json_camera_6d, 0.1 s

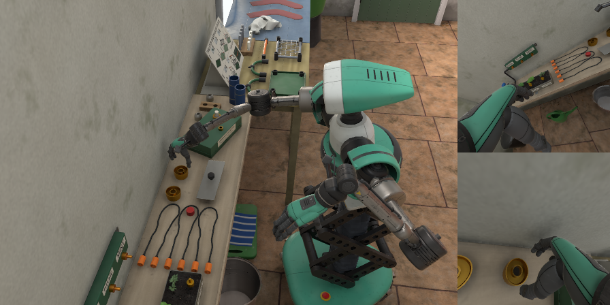R -198 34 1852, 2 74 67, -78 -41 48, 71, tips 15 4 125, 24 89 125, 7 90 126, -10 40 66, -21 39 60. L 191 209 1239, 2 75 66, 99 -9 6, 96, tips 15 12 123, 21 -106 124, 4 -106 125, -13 -107 122, -28 -104 102. Base. Camera 1316, -2 -75 -66
{"right": {"position": [-0.198, 0.034, 1.852], "rotation": [-0.628, 0.529, -0.570, -0.778, -0.409, 0.477], "gripper": 0.071, "thumb": [0.015, 0.004, 0.125], "index": [0.024, 0.089, 0.125], "middle": [0.007, 0.090, 0.126], "ring": [-0.010, 0.040, 0.066], "little": [-0.021, 0.039, 0.060]}, "left": {"position": [0.191, 0.209, 1.239], "rotation": [-0.104, -0.659, 0.745, 0.994, -0.087, 0.061], "gripper": 0.096, "thumb": [0.015, 0.012, 0.123], "index": [0.021, -0.106, 0.124], "middle": [0.004, -0.106, 0.125], "ring": [-0.013, -0.107, 0.122], "little": [-0.028, -0.104, 0.102]}, "base": [0.000, 0.000, 0.000]}

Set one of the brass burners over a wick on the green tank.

{"right": {"position": [-0.201, 0.044, 1.839], "rotation": [-0.567, 0.559, -0.606, -0.824, -0.367, 0.432], "gripper": 0.070, "thumb": [0.015, 0.004, 0.125], "index": [0.024, 0.090, 0.125], "middle": [0.007, 0.090, 0.126], "ring": [-0.010, 0.040, 0.066], "little": [-0.021, 0.039, 0.060]}, "left": {"position": [0.191, 0.209, 1.239], "rotation": [-0.104, -0.659, 0.745, 0.994, -0.087, 0.061], "gripper": 0.096, "thumb": [0.015, 0.012, 0.123], "index": [0.021, -0.106, 0.124], "middle": [0.004, -0.106, 0.125], "ring": [-0.013, -0.107, 0.122], "little": [-0.028, -0.104, 0.102]}, "base": [0.000, 0.000, 0.000]}
